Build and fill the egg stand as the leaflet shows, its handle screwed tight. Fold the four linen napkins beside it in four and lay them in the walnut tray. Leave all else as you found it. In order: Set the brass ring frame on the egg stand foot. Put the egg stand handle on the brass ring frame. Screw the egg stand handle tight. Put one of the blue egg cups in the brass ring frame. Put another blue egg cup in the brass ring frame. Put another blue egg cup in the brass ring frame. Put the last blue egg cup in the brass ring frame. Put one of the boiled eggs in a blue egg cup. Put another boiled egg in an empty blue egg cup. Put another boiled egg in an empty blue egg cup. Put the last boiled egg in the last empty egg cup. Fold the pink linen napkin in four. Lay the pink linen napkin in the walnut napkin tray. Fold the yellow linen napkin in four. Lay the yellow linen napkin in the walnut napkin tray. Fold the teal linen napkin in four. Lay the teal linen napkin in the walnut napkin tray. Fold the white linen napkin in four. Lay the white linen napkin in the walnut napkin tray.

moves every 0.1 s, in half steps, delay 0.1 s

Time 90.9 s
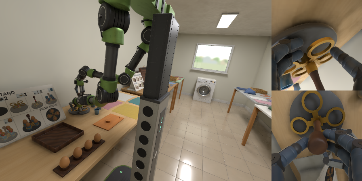C515 R386601527500600500581500441022t500480645i512519646m488519646e487551514 L384630509459577549411454499045t500532646i512469646m488470647e470559419

R501498498500590500500
R501498498503592499500
R498498499503592499500i500483493
R498498499501592498500
R498498499500590500500
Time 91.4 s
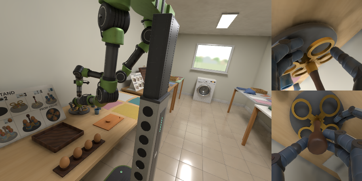C515 R386601527500600500527500404021t500480645i512518646m488519646e478546512 L384630509459577549411453499046t500532646i512469646m488470647e470559419

R498498499500590500500
R498498499500592500500
R498498499501590498500
R498498499501576498500 Li500477502
R498498499501560498500
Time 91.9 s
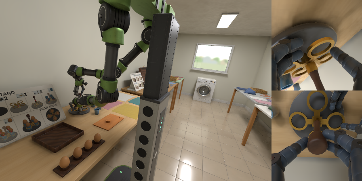C515 R386601527500600500463500407021t500480645i512518646m488519646e467539511 L384630509459577549412453499046t500532646i512469646m488470647e470559419

R498498499500536500500
hold
R497498501500506500500
hold
hold
